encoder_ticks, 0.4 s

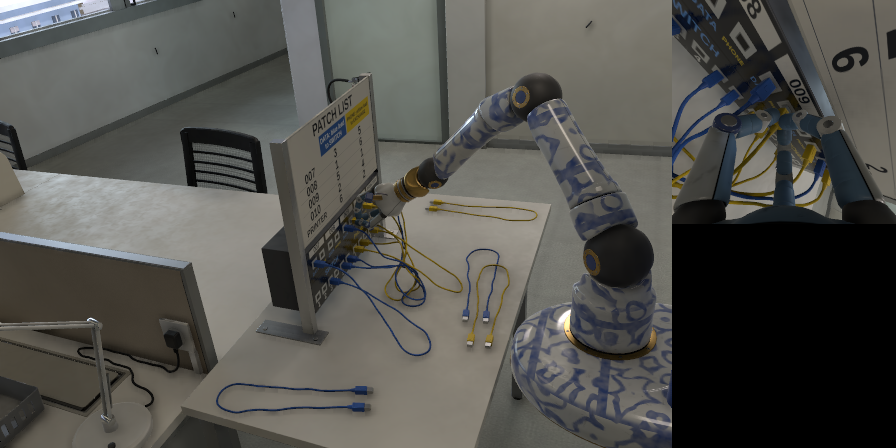R joints 51 44 25 98 -70 -15 96, 675 -272 187, 82 -2 -57, 26 -87 41, 4, tips 0 -14 144, 2 1 139, -12 7 145. Torso joints 562. Base. Camera 69 1019 938, 41 -78 -47, -91 -41 -12
2632,2550,2332,3160,1255,1877,3143,4,0,-14,144,2,1,139,-12,7,145,562,0,0,2048

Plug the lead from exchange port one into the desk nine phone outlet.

2629,2565,2342,3137,1236,1892,3159,5,-1,6,132,-6,-6,132,9,-12,126,562,0,0,2048
